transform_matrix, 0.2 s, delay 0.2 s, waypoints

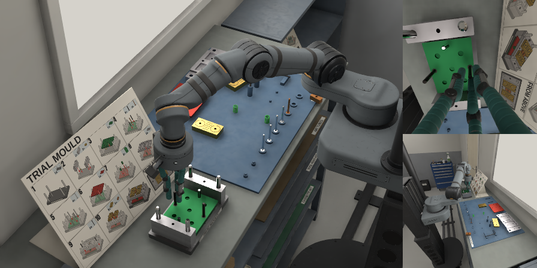R 456 423 76, 1 0 -100, 83 56 1, 18. Base. Camera -127 1411 1331, 34 -66 -67, -89 -45 -1
matrix: -0.563 0.826 0.006 0.456 0.826 0.563 0.004 0.423 0.000 0.007 -1.000 0.076; gripper: 0.018
base: 0.000 0.000 0.000

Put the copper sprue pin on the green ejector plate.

matrix: -0.564 0.826 0.004 0.446 0.826 0.564 0.001 0.382 -0.001 0.004 -1.000 0.127; gripper: 0.023
